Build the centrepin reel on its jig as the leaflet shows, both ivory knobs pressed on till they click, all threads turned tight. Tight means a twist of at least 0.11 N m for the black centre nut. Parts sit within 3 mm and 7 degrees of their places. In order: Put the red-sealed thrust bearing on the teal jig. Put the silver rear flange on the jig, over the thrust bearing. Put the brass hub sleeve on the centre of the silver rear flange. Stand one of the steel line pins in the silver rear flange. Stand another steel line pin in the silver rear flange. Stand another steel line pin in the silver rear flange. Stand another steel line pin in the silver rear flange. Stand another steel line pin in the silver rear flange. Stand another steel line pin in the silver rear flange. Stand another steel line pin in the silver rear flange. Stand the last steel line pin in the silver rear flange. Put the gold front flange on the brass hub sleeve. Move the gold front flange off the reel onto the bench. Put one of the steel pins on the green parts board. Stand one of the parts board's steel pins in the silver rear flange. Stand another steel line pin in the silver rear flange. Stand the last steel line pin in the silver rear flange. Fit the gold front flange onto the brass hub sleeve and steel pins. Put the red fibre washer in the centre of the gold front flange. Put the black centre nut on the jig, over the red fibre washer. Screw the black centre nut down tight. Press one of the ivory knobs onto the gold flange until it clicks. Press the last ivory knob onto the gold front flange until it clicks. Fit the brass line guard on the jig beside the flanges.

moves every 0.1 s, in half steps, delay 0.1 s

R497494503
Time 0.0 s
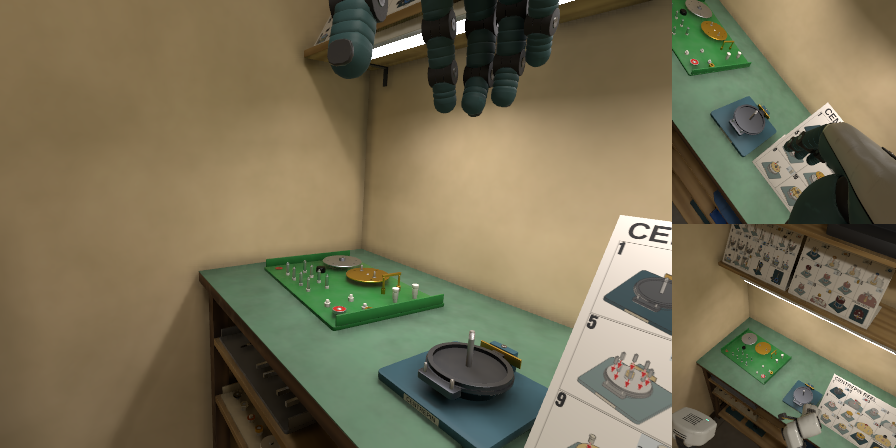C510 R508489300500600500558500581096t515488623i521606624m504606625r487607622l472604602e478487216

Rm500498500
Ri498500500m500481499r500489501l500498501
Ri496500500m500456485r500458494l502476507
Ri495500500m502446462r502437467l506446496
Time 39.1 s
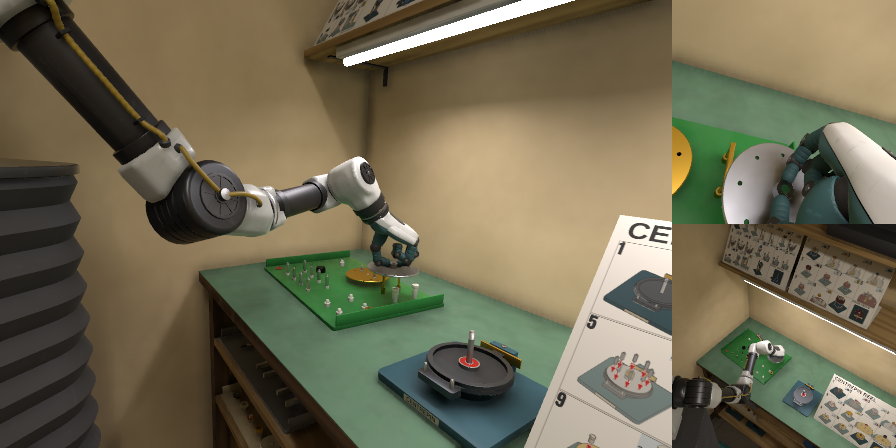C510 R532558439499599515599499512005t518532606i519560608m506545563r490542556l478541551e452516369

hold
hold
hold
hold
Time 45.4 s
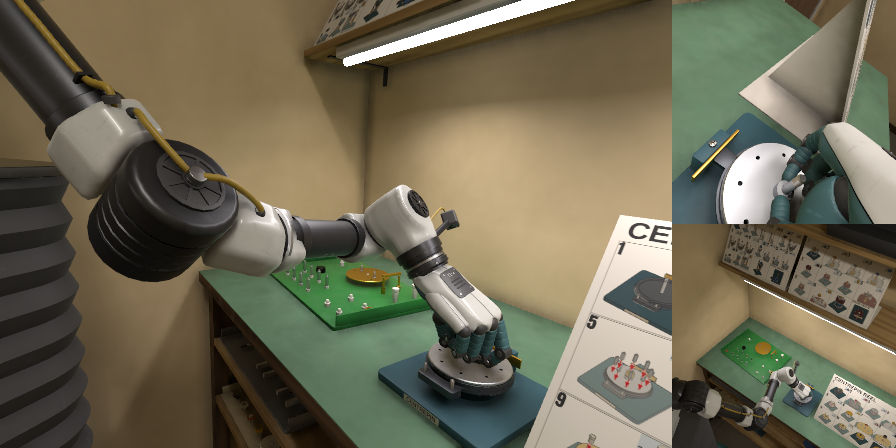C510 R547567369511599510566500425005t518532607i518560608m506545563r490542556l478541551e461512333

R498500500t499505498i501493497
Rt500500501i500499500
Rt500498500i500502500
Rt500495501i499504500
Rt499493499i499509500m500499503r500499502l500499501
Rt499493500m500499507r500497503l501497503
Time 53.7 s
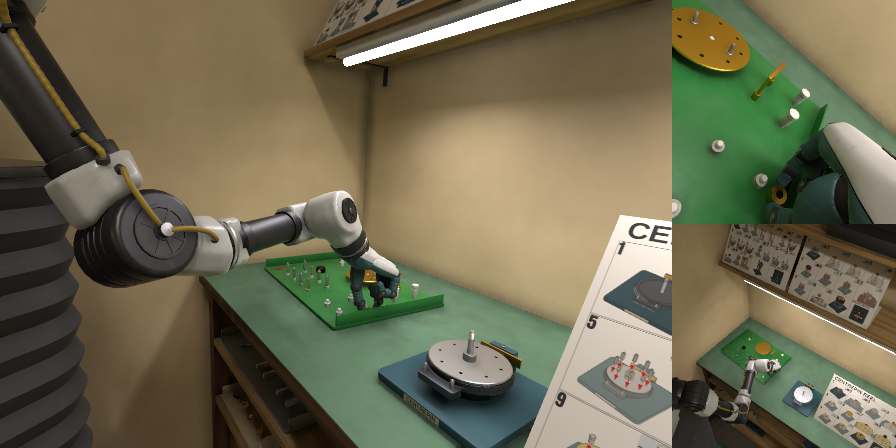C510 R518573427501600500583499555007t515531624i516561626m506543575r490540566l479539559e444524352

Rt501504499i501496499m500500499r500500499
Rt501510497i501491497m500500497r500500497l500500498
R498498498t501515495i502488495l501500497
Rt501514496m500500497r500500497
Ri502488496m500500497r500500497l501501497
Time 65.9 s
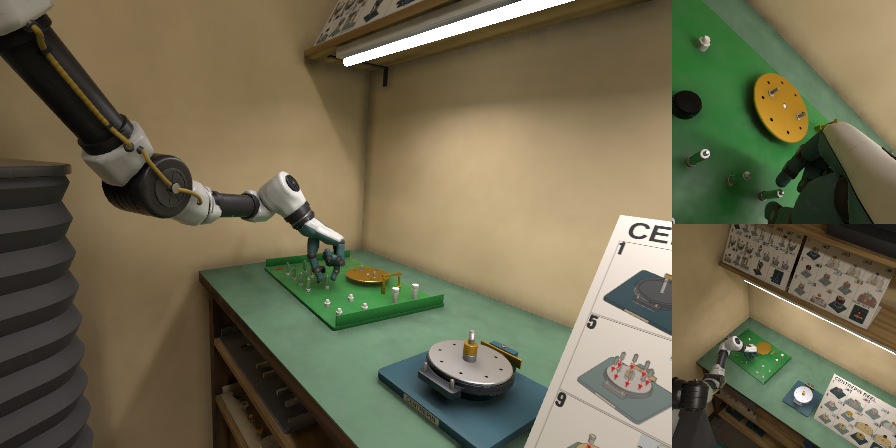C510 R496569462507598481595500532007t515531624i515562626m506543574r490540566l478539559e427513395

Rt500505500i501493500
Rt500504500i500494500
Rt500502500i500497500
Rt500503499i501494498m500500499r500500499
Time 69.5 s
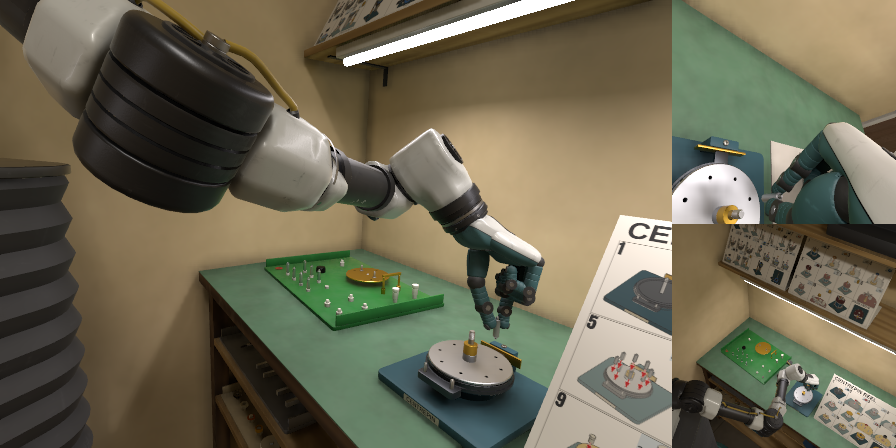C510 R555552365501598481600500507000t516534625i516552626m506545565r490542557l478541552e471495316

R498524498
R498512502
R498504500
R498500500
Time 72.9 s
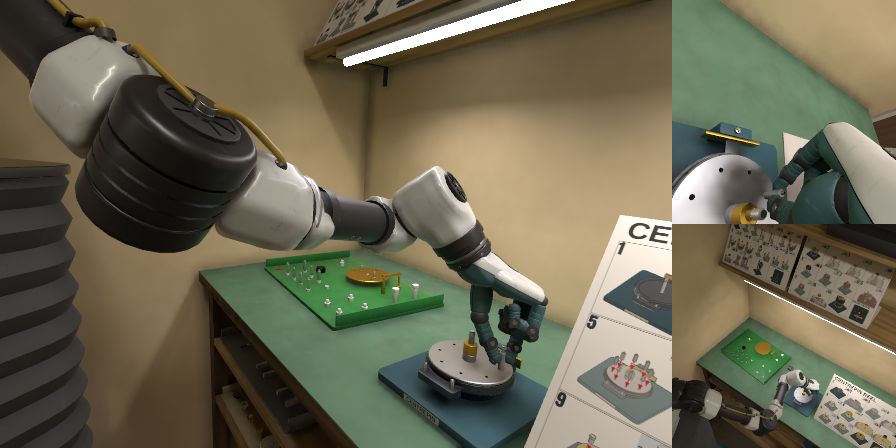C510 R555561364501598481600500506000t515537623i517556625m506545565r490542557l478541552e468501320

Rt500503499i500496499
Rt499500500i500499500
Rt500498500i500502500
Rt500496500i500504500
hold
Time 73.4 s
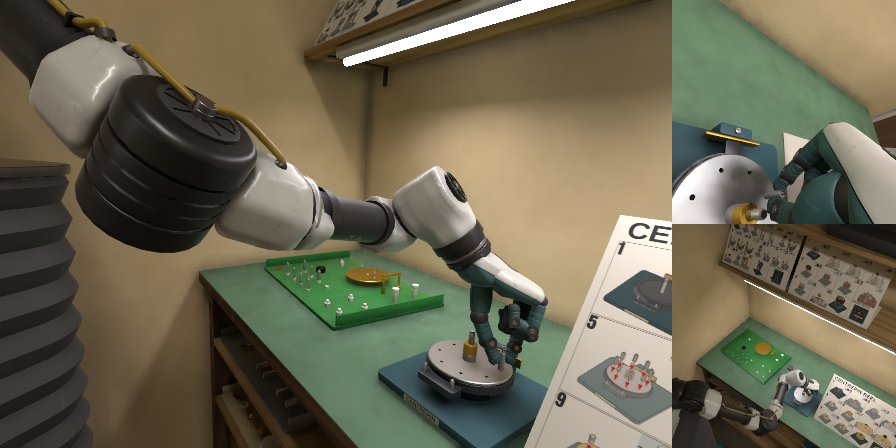C510 R555561364501598481600500506001t515535624i516557626m506545565r490542557l478541552e468501320

Rt500499500i499504500m500500501r500500501l500500501
Rt500500501m500499505r500499504l500499504
Rt500499501m500500504
Rm500501504
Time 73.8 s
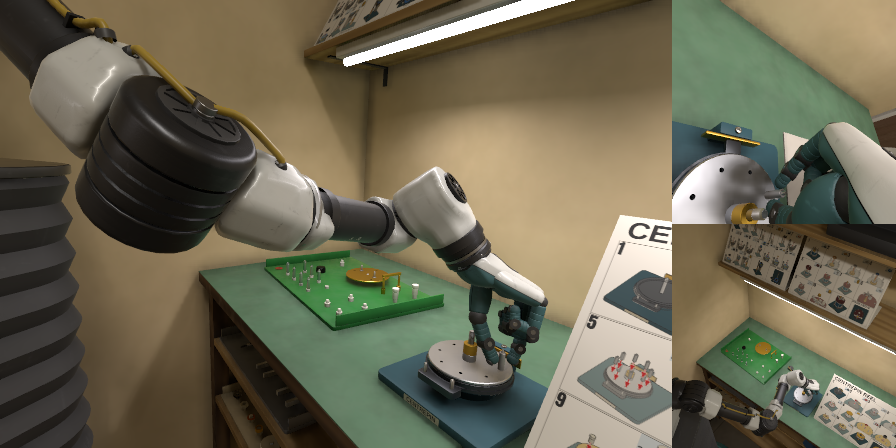C510 R555561364501598481600500506004t515533624i516562626m506544568r490541560l478540555e468501320

Rm500501503r500500502l501500502
Rr500500502
Rm500500502r500500502l500500502
Rr500500502l500500502
R498494500m500500501r500500502
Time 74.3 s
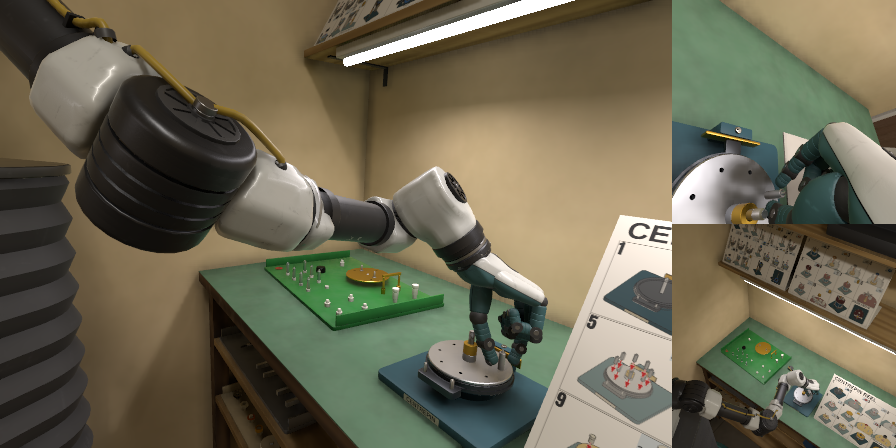C510 R555561364501598481600500506006t515532625i515562626m506545572r490541564l478540558e468501320

R498482500m500499501
R496468503r500499501l501499501
R488442512m500499501
R476426526t500498500i500501500r500499501
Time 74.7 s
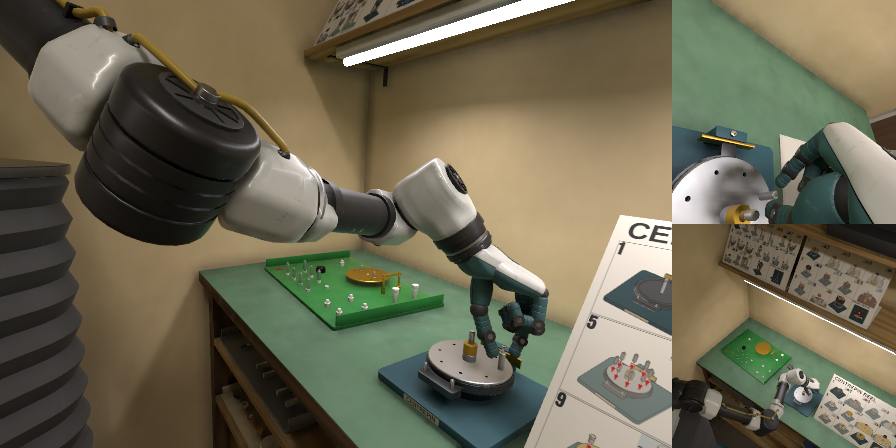C510 R555556365501598481600500506005t515532625i515562626m507544573r490541565l479539560e469498318

R457430553m500500501
R440454575
R429482593
R425498598
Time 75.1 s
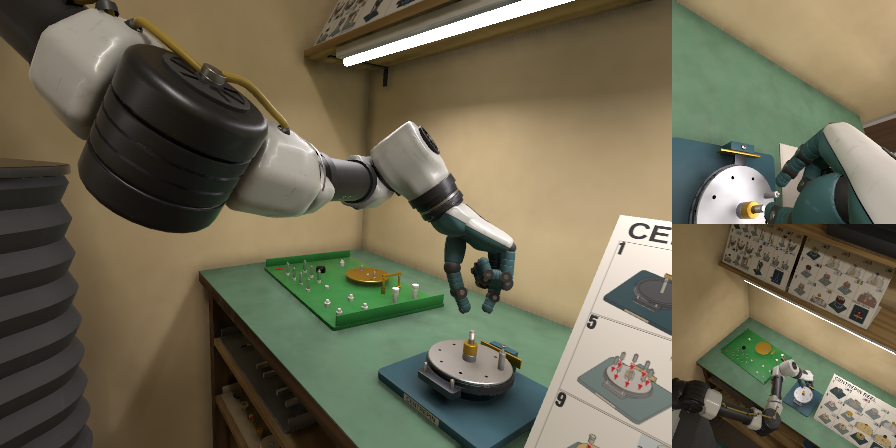C510 R545547377501598481600500506008t515531625i516563626m507544574r490540566l479539560e468501321

R426510600
R425512598
R425512596
R425512596
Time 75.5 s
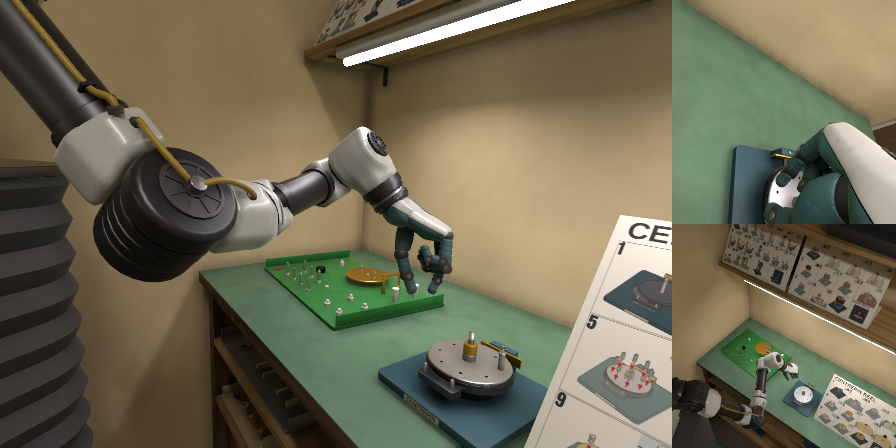C510 R531549396501598481600500506008t515531625i516563626m507544574r490540566l479539560e457516341

R425512596
R427512596
R427512596
R425512596
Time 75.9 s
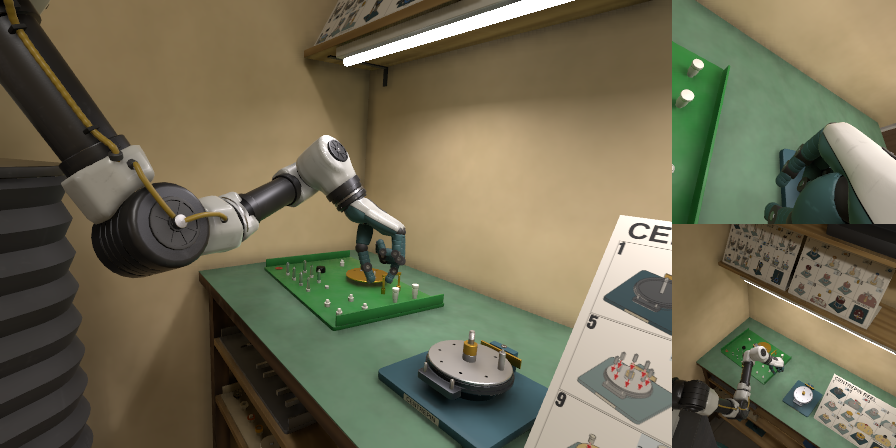C510 R517552415501598480600500507008t515531625i516563626m507544574r490540566l479539560e443523361

R425512596
R425512596
R427510594
R425512594
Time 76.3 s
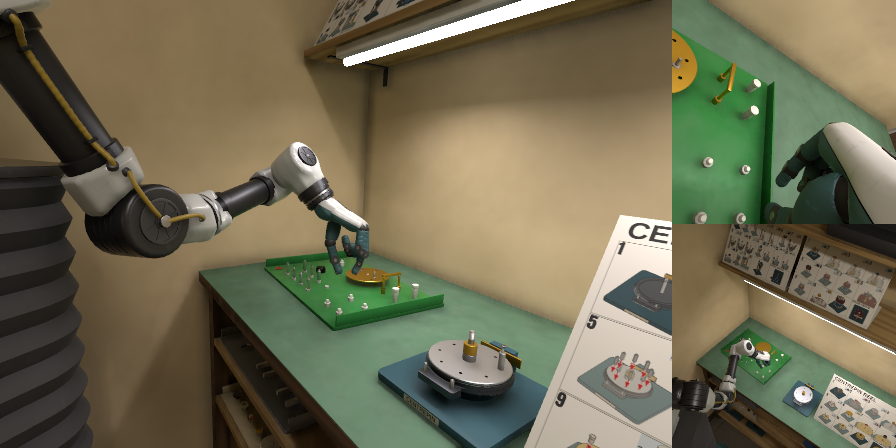C510 R503555434501598480600500507008t515531625i516563626m507544574r490540566l479539560e430522378

R425512594
R429514591
R437516580
R449520564
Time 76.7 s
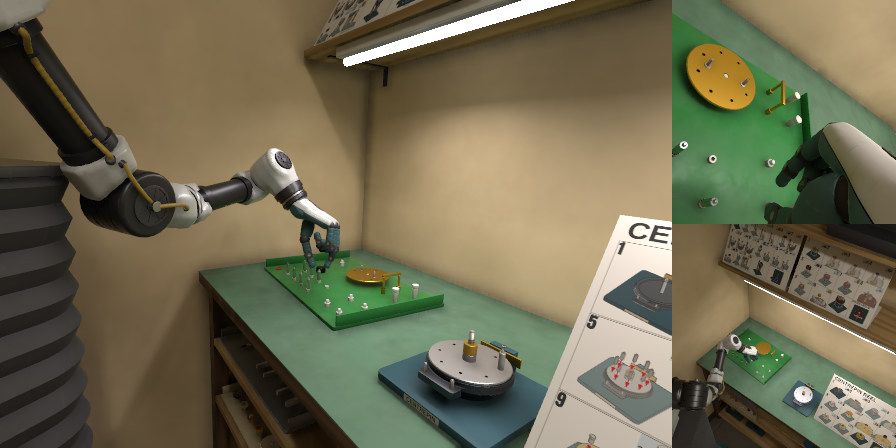C510 R489558452501598480600500507008t515531625i516563626m507544574r490540566l479539560e421517391

R469522537
R486522514
R496514501
R498508498
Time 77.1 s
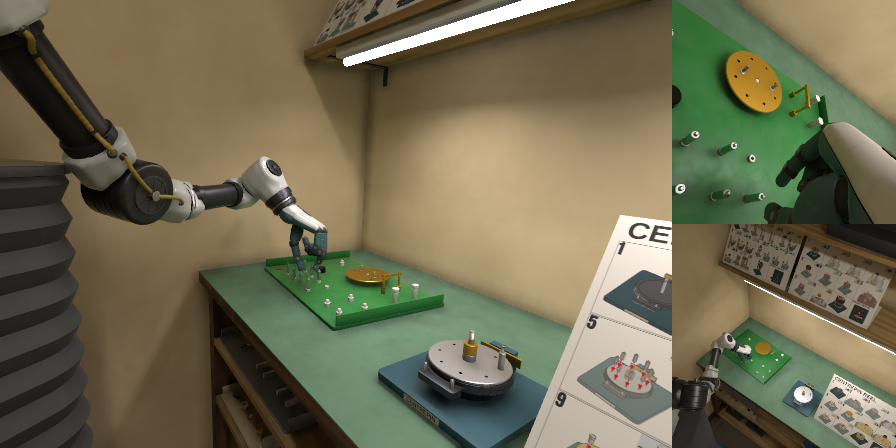C510 R485562457501598480600500507008t515530625i516563626m507544574r490540566l479539560e420515395

hold
hold
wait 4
R497496496
hold
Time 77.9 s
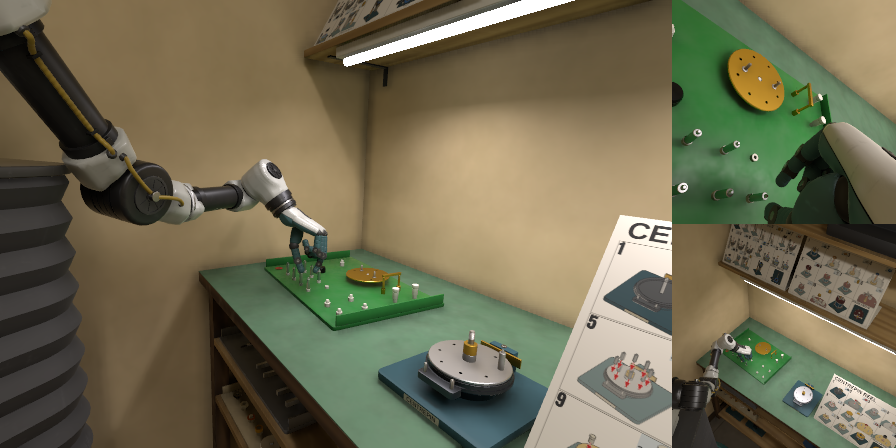C510 R485563457501598480600500507008t515530625i516563626m507544574r490540566l479539560e420515394

hold
hold
R498502500
R498510500
R498520500
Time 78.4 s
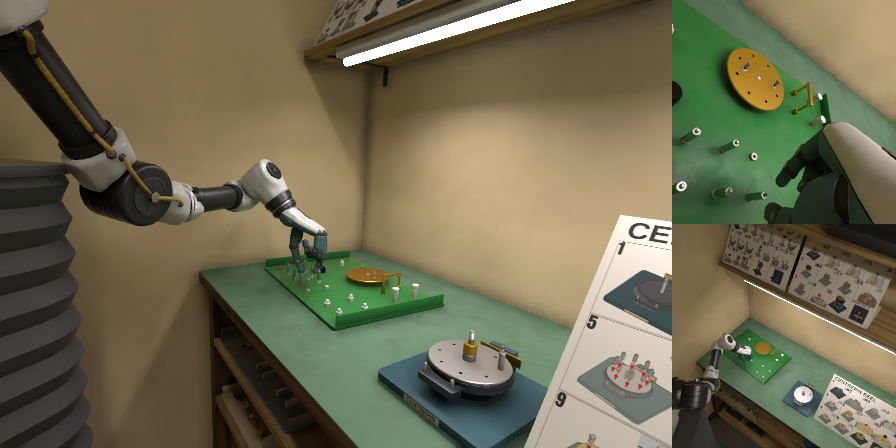C510 R485564456501598480600500507008t515530625i516563626m507544574r490540566l479539560e420515394

R498524500
R498522500
R498516498
hold
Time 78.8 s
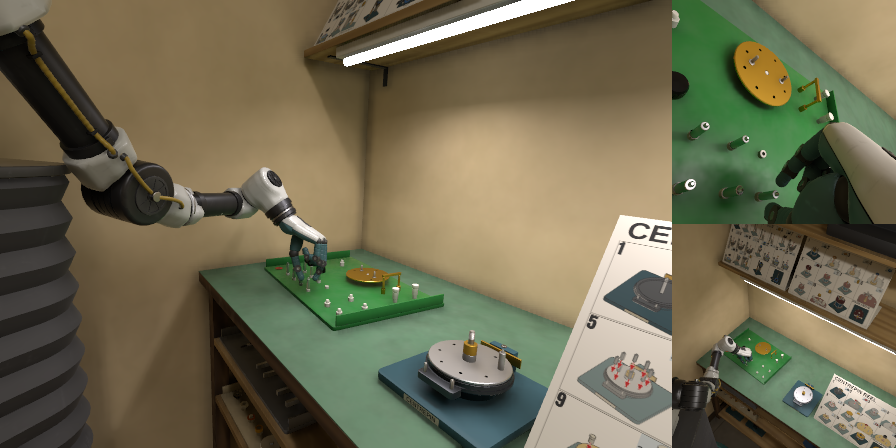C510 R485569457501598480600500507008t515530625i516563626m507544574r490540566l479539560e420515394

hold
hold
Rt500506500i500494500
hold
Rt500506500i500494500
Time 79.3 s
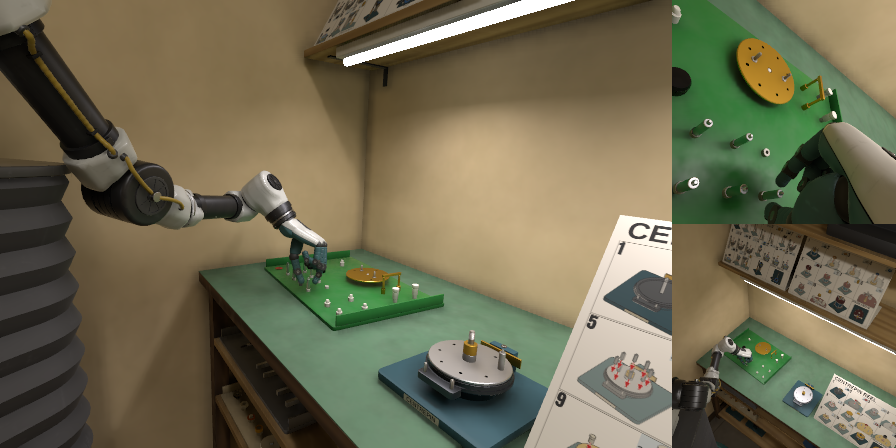C510 R485569456501598480600500507004t515533625i515560626m507544574r490540566l479539560e420515394

Rt500505500i501494500
Rt500505500i500496500
Rt501504499i501494498
Rt501507497i502491496m500500497r500500497l500500498
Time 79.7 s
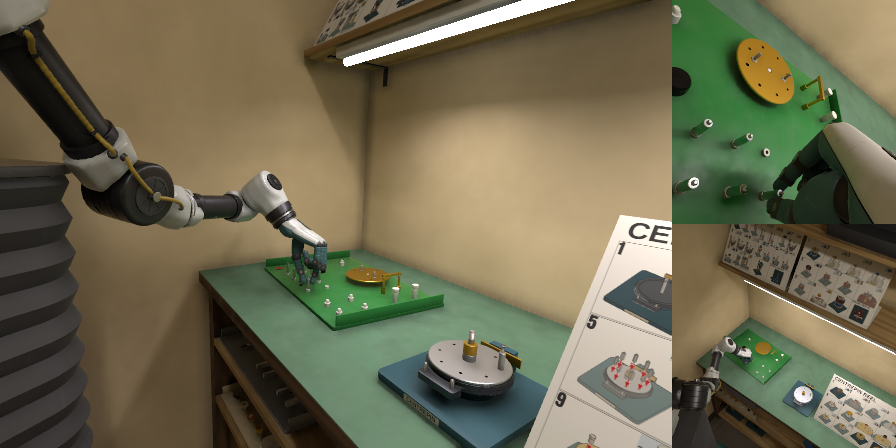C510 R485569456501598480600500507000t515537625i516556627m507544574r490540566l479539560e420515394

Rl501500497
Rt501511497i502490497m500500497r500500497
Rm500500497r500500497l501501497
Rt501510497m500500497
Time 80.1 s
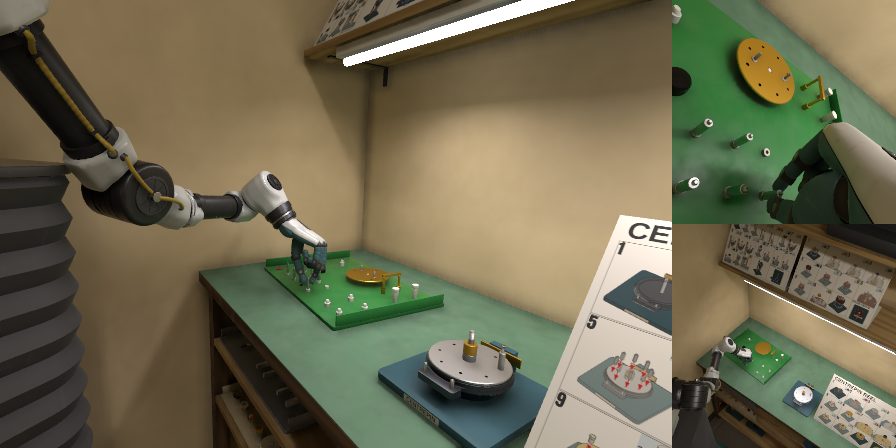C510 R485569456501598480600500507000t515538625i517556626m507544571r490540563l479539557e420515394

Rt501509497m500500497r500500497l500500498
Rm500500497r500501497l500500498
hold
R498486500m500500497l500501499
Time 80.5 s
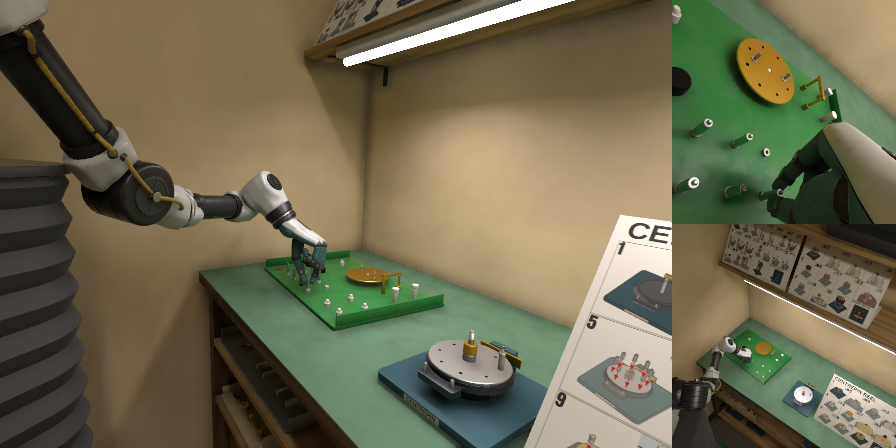C510 R485569456501598480600500507000t515538625i517556626m507544567r490541559l479540554e420515394

R499474496500502500500
R511460478500504500500r500501499l500501499
R528456454500508500500
R546460427500510498500
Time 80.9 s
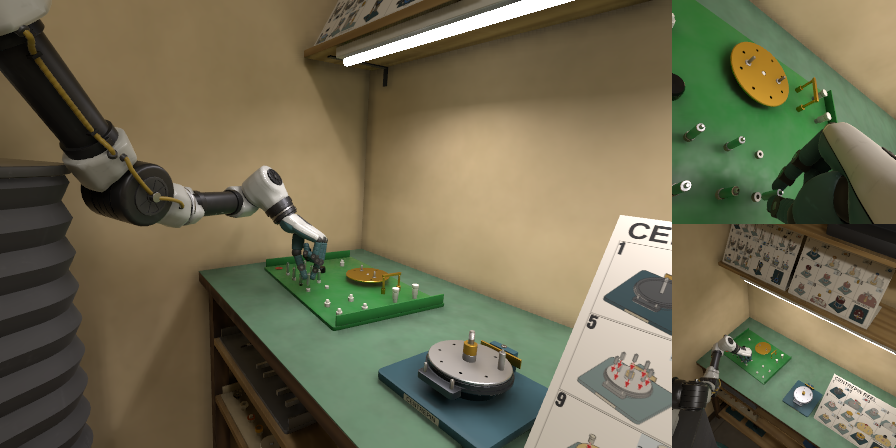C510 R487565454501598480600500505000t515538625i517555626m507544564r490541558l478541553e421517392

R556468411500514500500
R561474404500514500500
R563474404500516500500
R561476404500514500500
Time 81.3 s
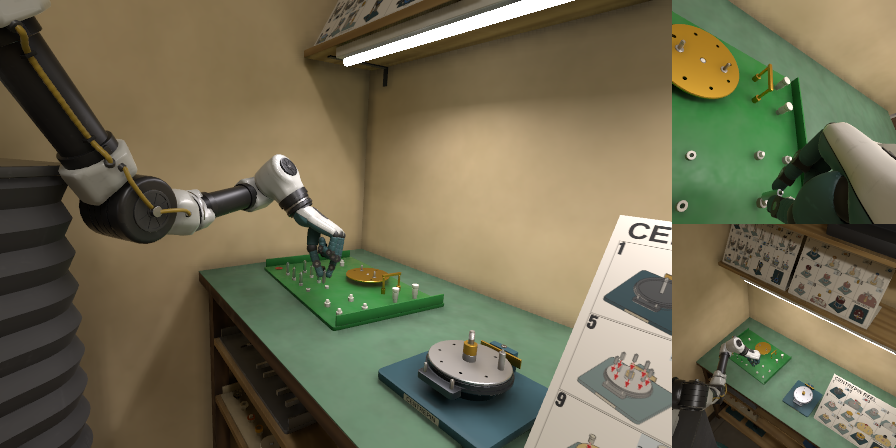C510 R498559437499598481600500496000t515538625i517555626m507544564r490542558l478541552e428521381

R560476402500516500500
R560478402500516500500
R563478404498516498500
R563476404498514498500
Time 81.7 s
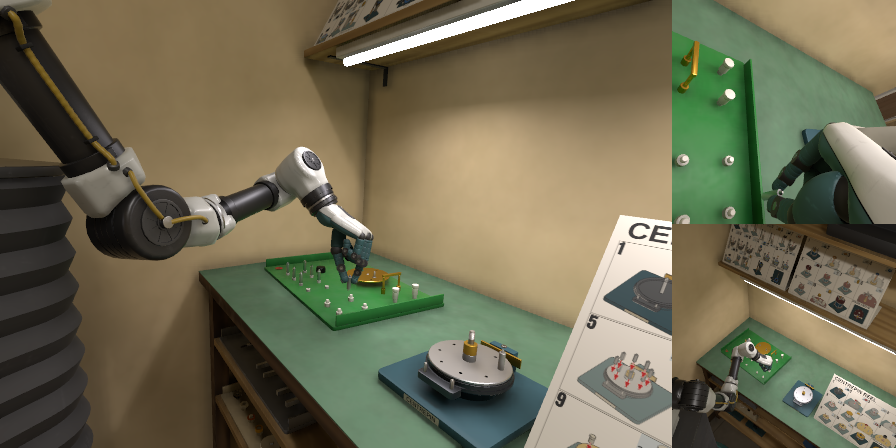C510 R510556418497598482599501486000t515538625i517555626m507544564r490542558l478541552e439523367

R560476402500514500500t503509498r500501500
R560476402500514500500
R562476402500516500500
R562476402498516500500
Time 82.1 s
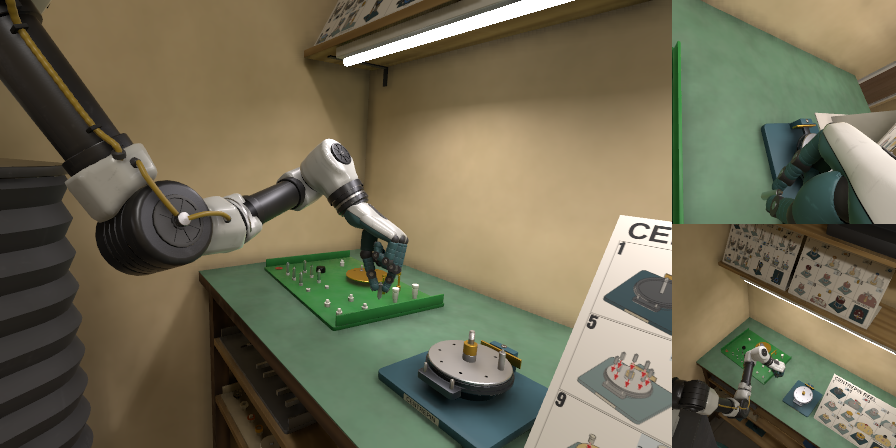C510 R523552400495598482597500476000t516537625i517555626m507544564r490542558l478541552e452520351

R561476404498516500500
R561478404500514500500t501510497i501490497
R563478404500514500500
R561480404500514498500
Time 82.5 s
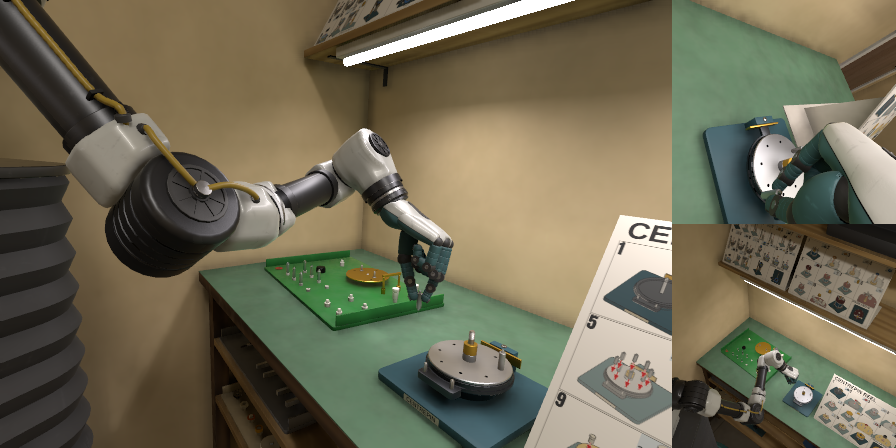C510 R535548381493598482594501466000t516538625i517556626m507544564r490542558l478541552e463510334

R559484406498516498500
R551498418498514500500
R541512435500510500500
R524536460500506500500
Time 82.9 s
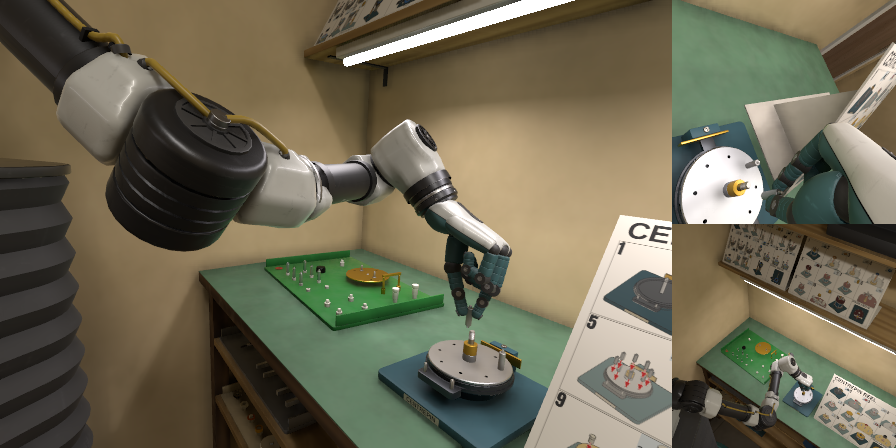C510 R546547363491598482590500457000t516538625i517555627m507544564r490542558l478541552e470500324

R511550480
R501548496
R498532500
R498516502
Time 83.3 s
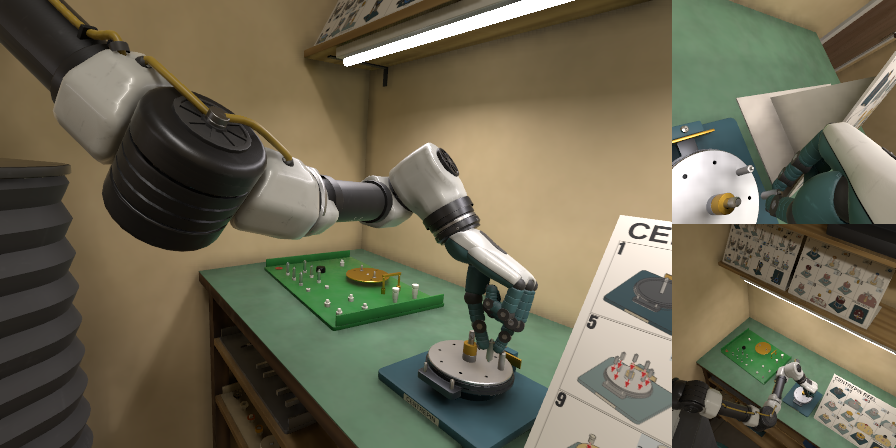C510 R549556359491598482590501456000t516538625i517555627m507544564r490542558l478541552e468504327

R498508500
hold
hold
hold
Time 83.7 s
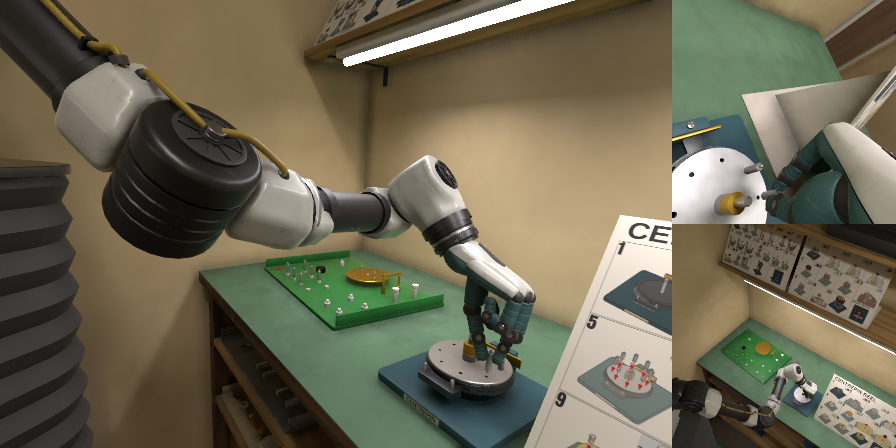C510 R549558359491598482590500456000t516538625i517555627m507544564r490542558l478541552e467504327

hold
Rt500510497
R496496503
hold
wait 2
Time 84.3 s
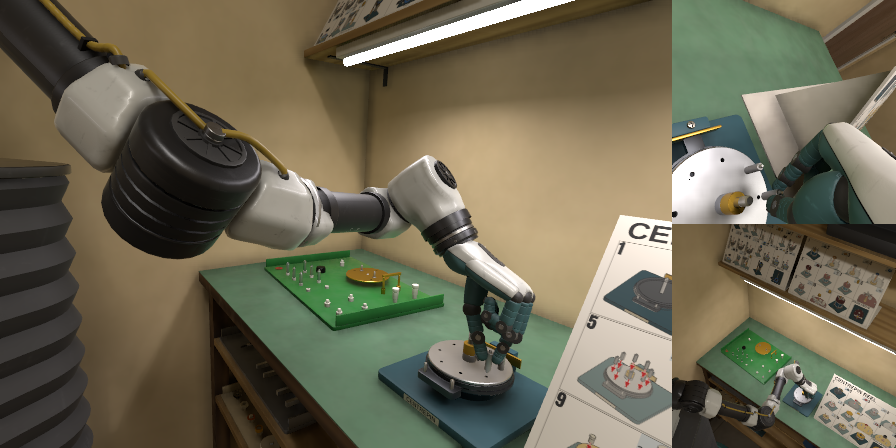C510 R549558360491598482590500456000t515538625i517556627m507544564r490542558l478541552e467505327

hold
R498498500
R498500498
R498502498
R498502498
R498504500
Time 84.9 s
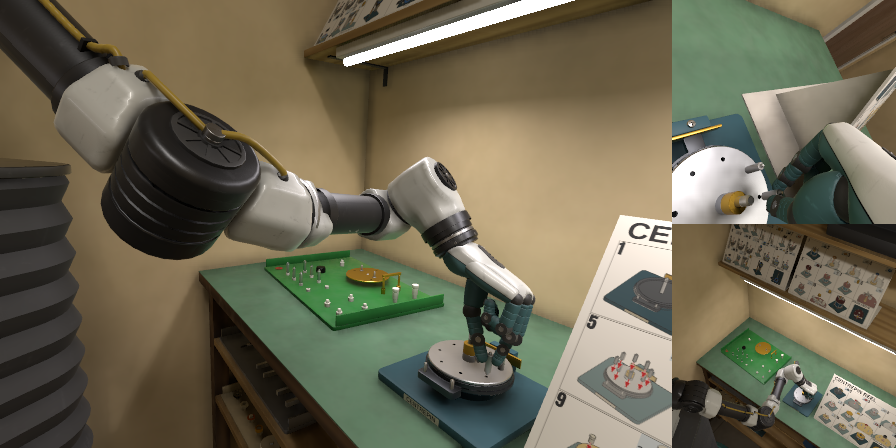C510 R549559359491598482590500456000t515538625i517556627m507544564r490542558l478541552e467505328

R498506502
R496508503
R496506501
R498504500
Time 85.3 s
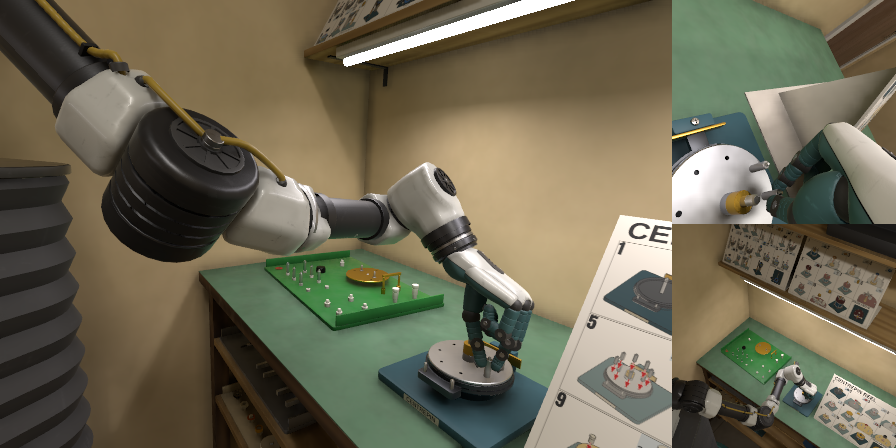C510 R549561360491598482590500456000t515538625i517556627m507544564r490542558l478541552e466506329

R498496500
hold
hold
hold
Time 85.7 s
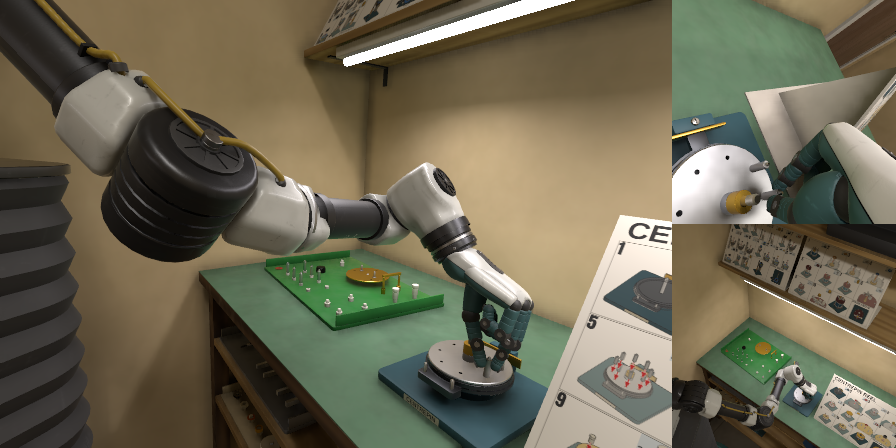C510 R549560360491598482590500456000t515538625i517555627m507544564r490542558l478541552e466506329

hold
hold
Rt502508497i501491497
Rt500503499i500496499
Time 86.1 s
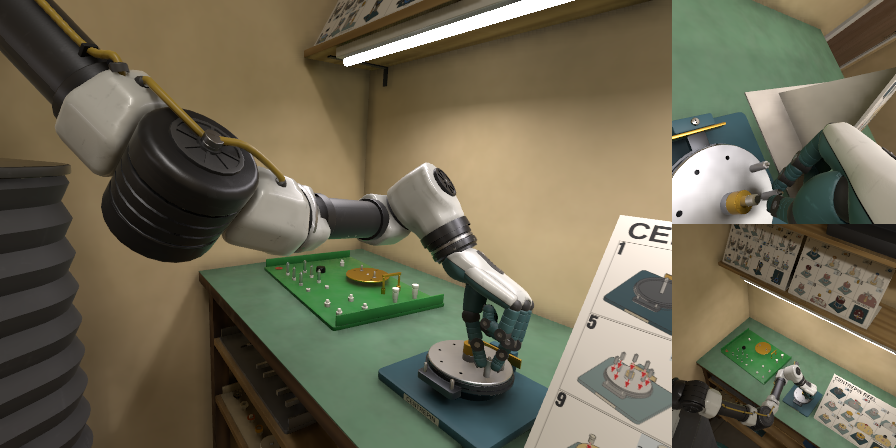C510 R549560360491598482590500456000t515538625i516555626m507544564r490542558l478541552e466506329

Rt500499500i500501500
Rt500498500i500503500
Rt500496500i500505500
Rt500493499i499508499m500499503r500499502l500499502
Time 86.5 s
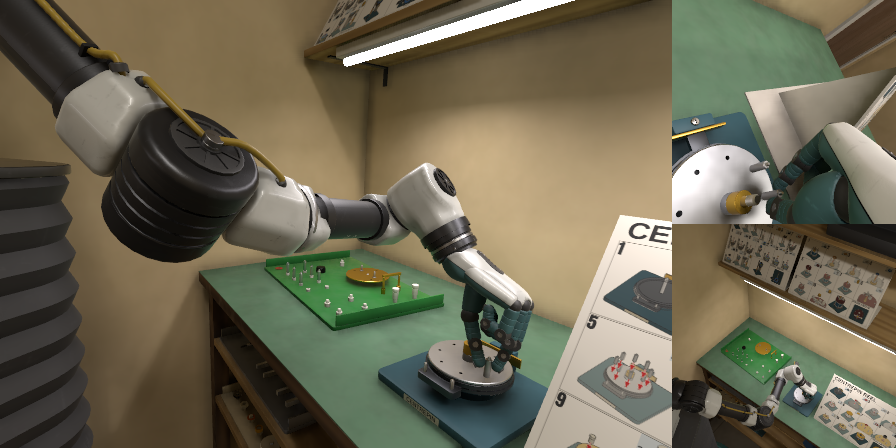C510 R549560360491598482590500456001t515535625i516558626m507544564r490542558l478541552e466506329

Rt500496499i499505499m500499505r500498504l501498503
Ri499502499m500500503r500499503l501499505
Rt500501500i500499500m500500502r500500502
Ri500499500m500500502r500500502l500500503
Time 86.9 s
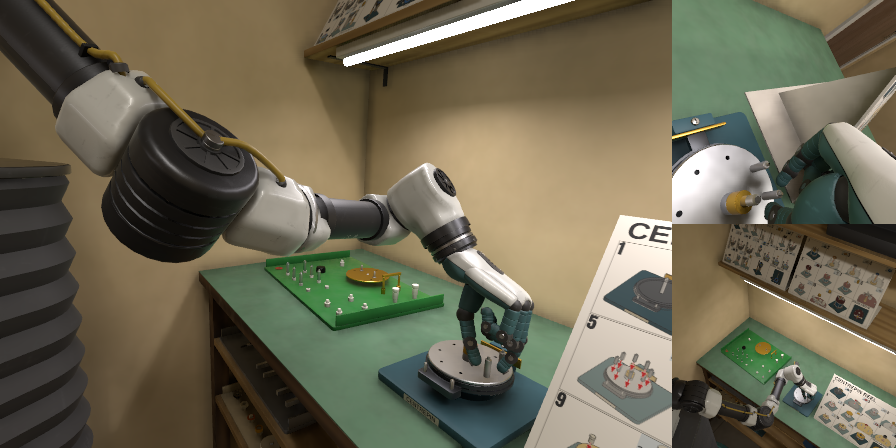C510 R549561360491598482590500456007t515531624i515563625m507543568r490541561l479539557e466506329

hold
Rm500500502r500500502l500500502
Rm500500502r500500502
Rm500500502r500500502
R498492498m499500502
R498482500m499500502r500499501
R493464507t500499500m500501502
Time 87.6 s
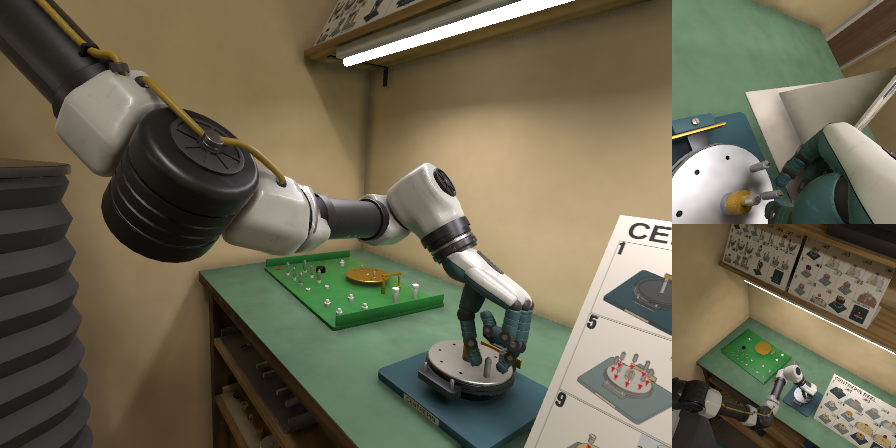C510 R549560359491598482590500456006t515532624i516562626m506543573r490541565l479539560e467505328

R485444522500494500500
R474436544502488500500
R460450573502480500500
R449474594502476500500
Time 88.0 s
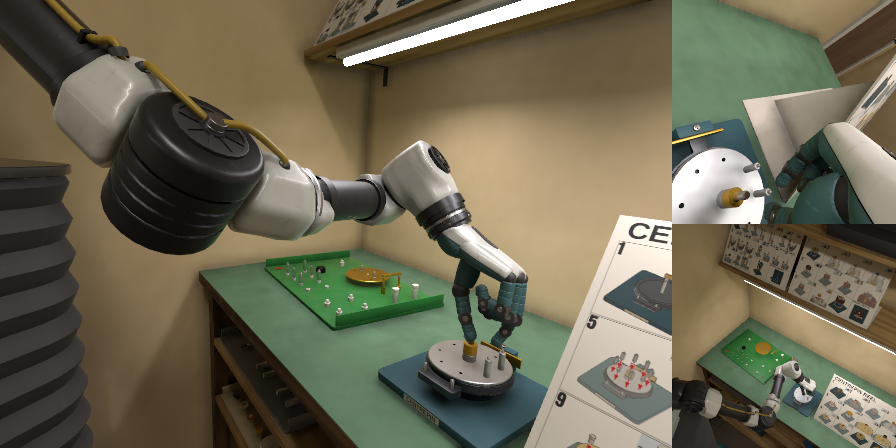C510 R546550365492598483592500460007t515531624i516562626m507544574r490540566l479539560e468504326

R443494605502472500500
R443502607502472500500
R443506605502472500500
R443508605502472500500
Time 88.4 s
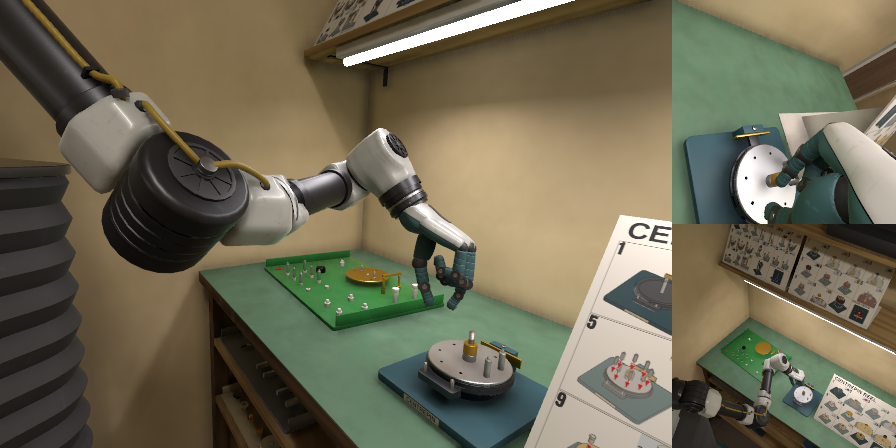C510 R536549385496598482598500478007t515531624i516562626m507544574r490540566l479539560e460514339

R442510603502472500500
R444508603500472500500
R444508603500472500500
R443508605502472500500
